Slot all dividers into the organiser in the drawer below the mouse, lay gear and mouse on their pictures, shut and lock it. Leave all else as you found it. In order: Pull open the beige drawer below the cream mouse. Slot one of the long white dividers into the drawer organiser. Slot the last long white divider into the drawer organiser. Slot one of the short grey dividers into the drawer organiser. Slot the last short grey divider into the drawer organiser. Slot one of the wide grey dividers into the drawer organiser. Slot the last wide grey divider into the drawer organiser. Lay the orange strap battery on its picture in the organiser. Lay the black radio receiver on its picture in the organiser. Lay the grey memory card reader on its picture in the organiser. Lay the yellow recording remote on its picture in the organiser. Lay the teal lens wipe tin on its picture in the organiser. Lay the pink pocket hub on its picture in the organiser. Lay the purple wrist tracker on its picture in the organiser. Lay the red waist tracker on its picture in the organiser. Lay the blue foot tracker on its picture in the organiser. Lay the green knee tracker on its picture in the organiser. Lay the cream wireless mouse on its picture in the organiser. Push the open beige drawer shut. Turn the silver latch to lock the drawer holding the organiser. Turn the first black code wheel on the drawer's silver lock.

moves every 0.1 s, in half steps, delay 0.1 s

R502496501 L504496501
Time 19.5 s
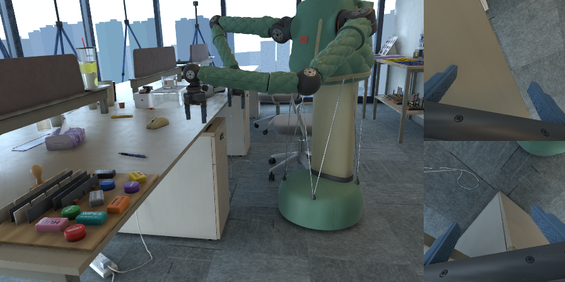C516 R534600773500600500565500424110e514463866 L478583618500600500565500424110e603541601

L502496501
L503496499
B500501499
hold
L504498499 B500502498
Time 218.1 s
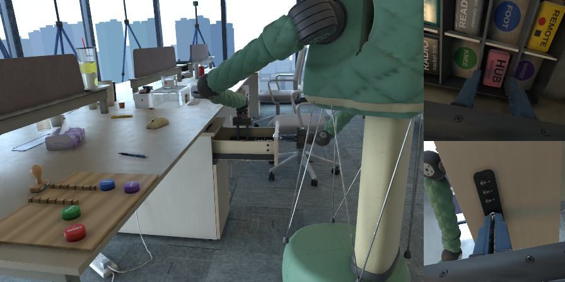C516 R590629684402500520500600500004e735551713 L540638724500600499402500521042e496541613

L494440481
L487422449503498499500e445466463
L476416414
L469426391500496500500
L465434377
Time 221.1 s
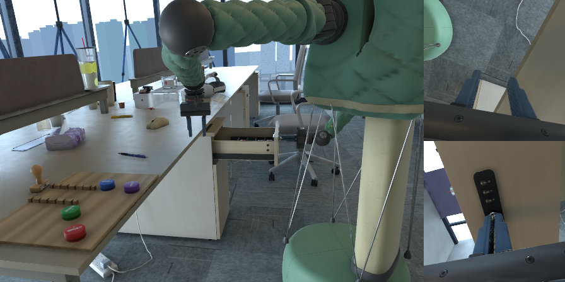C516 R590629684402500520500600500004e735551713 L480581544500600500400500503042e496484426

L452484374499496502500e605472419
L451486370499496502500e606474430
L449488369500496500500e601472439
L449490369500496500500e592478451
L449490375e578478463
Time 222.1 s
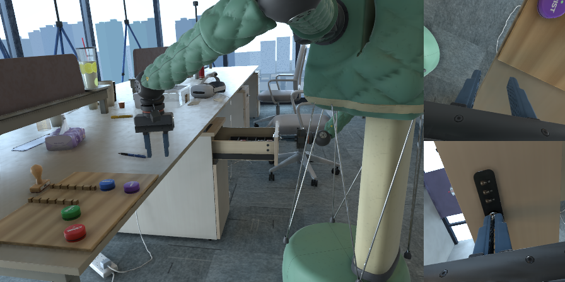C516 R590629684402500520500600500004e734551713 L453577478501600500400501497042e540473401

L447502381497496501500e524498491
L454502398e512500496
L465504423499498502500e502500501
L478504453e497502501
L488500473
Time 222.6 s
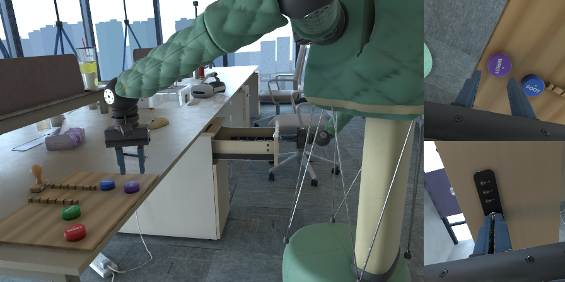C516 R590629684402500520500600500004e734551714 L443579455500600500400500494042e543473400

hold
L501498498
hold
hold
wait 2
L505496504
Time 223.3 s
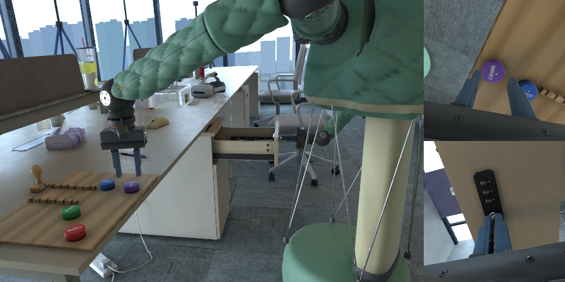C516 R590629684402500520500600500004e734551713 L441579453500600500400500494042e543473400

hold
hold
hold
L502496501500500500510
hold
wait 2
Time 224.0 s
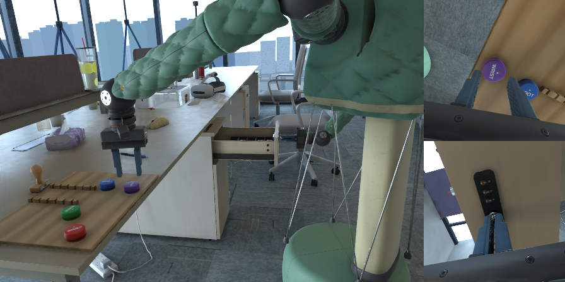C516 R590629684402500520500600500004e734551713 L442579454500600500400500494052e543473400

L504504499
L504522501500498500500
L502538501
L502542501
L503532499e484510505
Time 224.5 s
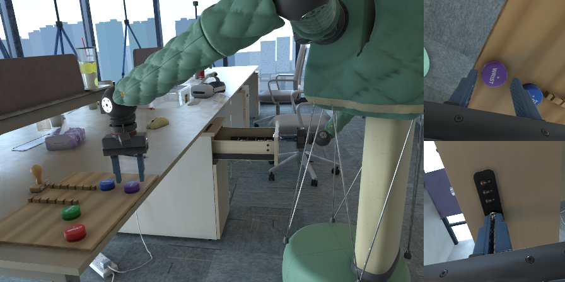C516 R590629684402500520500600500004e734551713 L442586454500600500400500494052e540473401

L502514501500500500500
hold
hold
L504496501500500500460
L502496501500500500460
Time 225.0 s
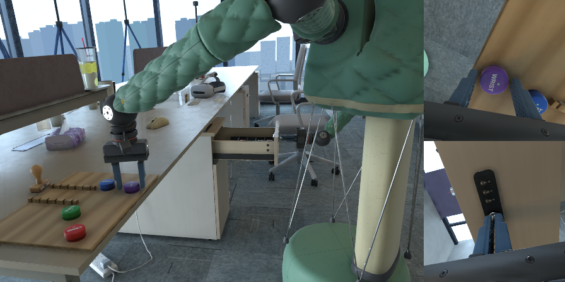C516 R590629684402500520500600500004e734551713 L442588454500600500400500494045e539474401

L503496499500500500460
L503496499500500500490
L502496501500500500490
L502480501500500500490
L503458503
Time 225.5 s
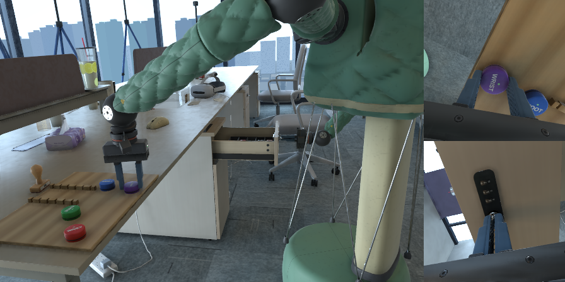C516 R590629684402500520500600500004e734551713 L442587454501600500400501494039e540474401

L517438525500494500500
L536428556500490500500e523494493
L550444589500486500500e512502496
L559470613500484500500e491504503
L562492624501482498500e466504512
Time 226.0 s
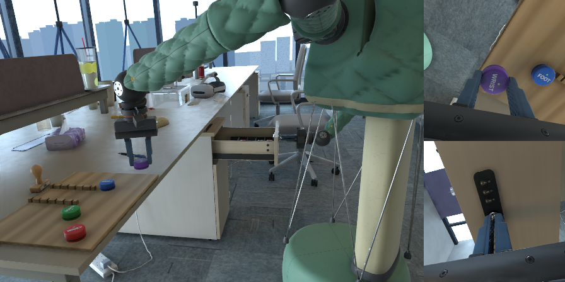C516 R590629684402500520500600500004e734551713 L449574467500600500401500486039e544472399

L564502629501482498500e458508513
L561504628501482498500e446512518
L559508627501482498500e433514524
L558512629502482501500e424522531
L555514630502484501500e413524540
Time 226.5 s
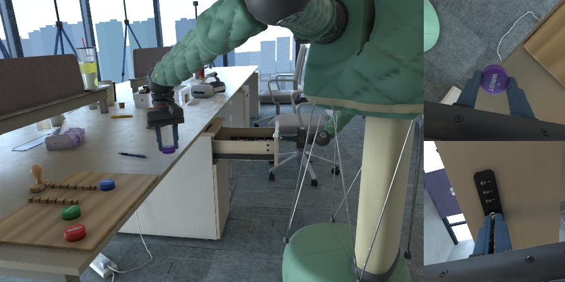C516 R590629684402500520500600500004e734551713 L466577503501600500405501468039e529476405

L552514627501484498500e404530546
L552514627501482498500
L550516628502482501500
L552518634502482501500
L550518633501482498500
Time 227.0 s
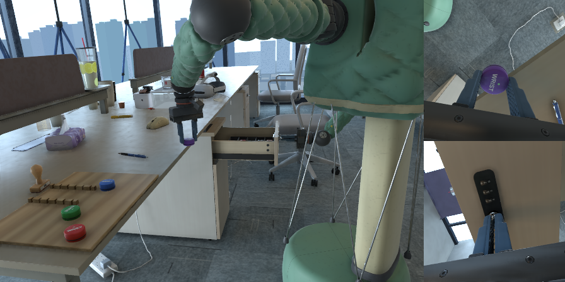C516 R590629684402500520500600500004e734551713 L477581533501600500410501456039e508481416

L547516630501482498500
L547518632500482500500
L545520631502482501500e390540626
L545520631502482501500
L543518630502484501500
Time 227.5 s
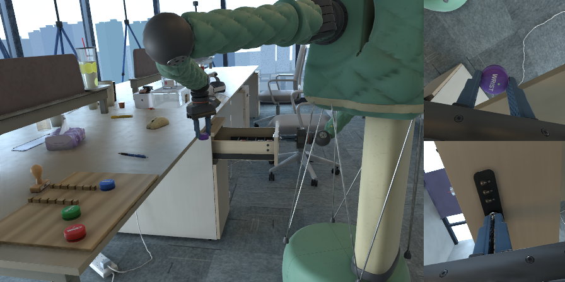C516 R590629684402500520500600500004e734551713 L490587570501600501420502440039e473493451

L545522631501484498500
L542522632501482498500e426542657
L540522632502482501500
L536520630502482501500
L538522631502482501500
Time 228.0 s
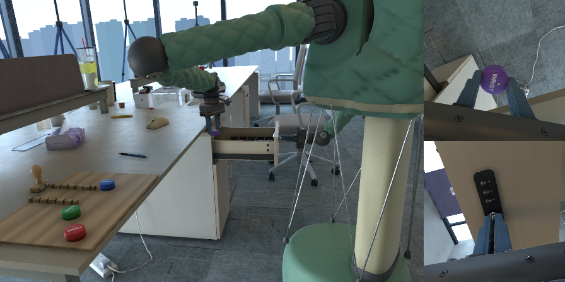C516 R590629684402500520500600500004e735551713 L500593604502600501430502429039e456505490

L538524633503482499500e475546656
L536526630502484501500e485540653
L535524634502482501500e494542650
L534524632502482501500e504542645
L532526631503482499500e512542639
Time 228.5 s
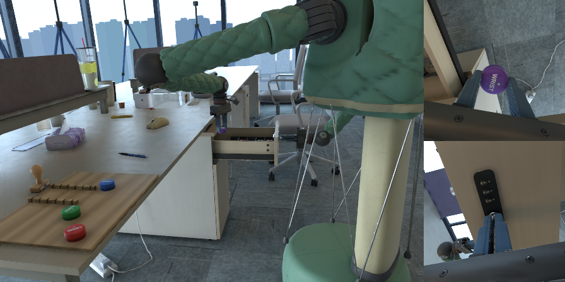C516 R590629684402500520500600500004e735551713 L509600639502600502442502418039e453516529

L532528631503484499500e521544633
L530528630502482501500e529542634
L530528632502482501500e536540632
L528530630502482501500e541538623
L526532629502484501500e548536622
